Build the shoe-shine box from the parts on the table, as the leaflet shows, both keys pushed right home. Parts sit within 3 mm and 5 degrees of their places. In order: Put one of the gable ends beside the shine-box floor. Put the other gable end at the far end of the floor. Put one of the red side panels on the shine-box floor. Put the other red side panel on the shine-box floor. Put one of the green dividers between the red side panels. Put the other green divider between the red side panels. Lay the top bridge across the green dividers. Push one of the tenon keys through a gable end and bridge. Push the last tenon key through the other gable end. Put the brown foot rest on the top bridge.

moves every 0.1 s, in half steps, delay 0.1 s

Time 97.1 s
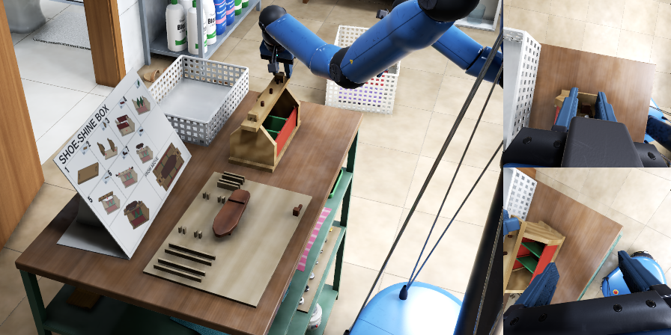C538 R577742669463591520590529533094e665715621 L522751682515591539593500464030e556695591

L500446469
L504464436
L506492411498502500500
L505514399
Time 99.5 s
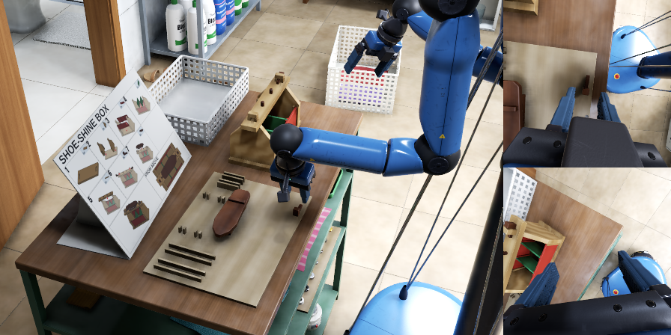C538 R577742669463591520590530533094e665715621 L528774568515594532590500457038e598716540

hold
hold
L498522500
L498542500500498502500
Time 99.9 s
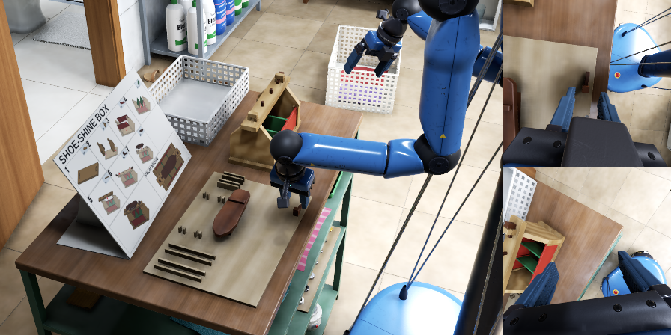C538 R577742669463591520590529533094e665715621 L527775567515594531590500457038e598716540

L498548500
L498542500
L498524500498498500500
hold
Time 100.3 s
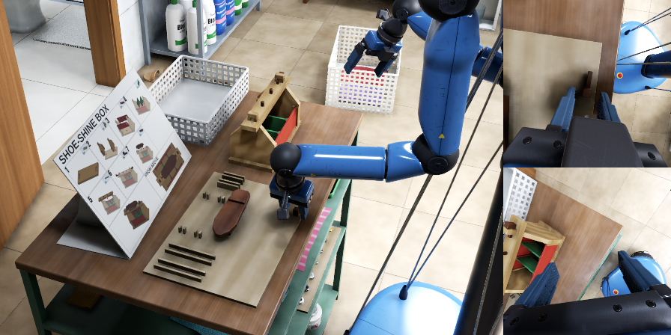C538 R577742669463591520590529533094e665715621 L527785567514594532591500458038e597717540

L500500500500500500500
L500500500500500500462
hold
L500498500
hold
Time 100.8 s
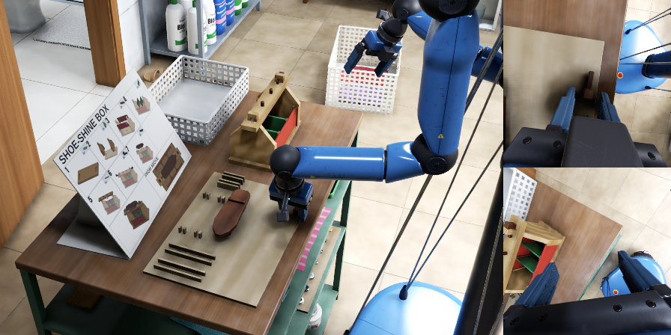C538 R577742669463591520590529533094e665715621 L527786568514594531591500459038e597717540

hold
hold
hold
hold
L498464502
